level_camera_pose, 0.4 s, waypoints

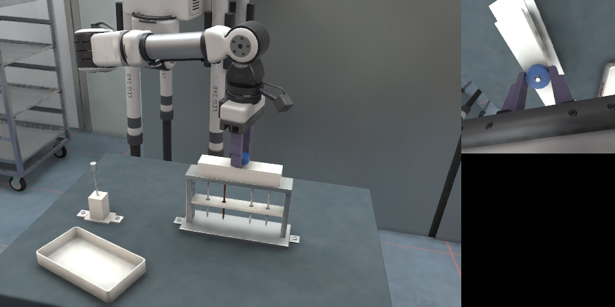R 39 379 746, 1 100 0, -40 1 -91, 33. Base. Camera 562, 2 45 89, 100 -5 0
R510595436501600500460501409033 B500500500

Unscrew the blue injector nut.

R510595436500600499553499415025
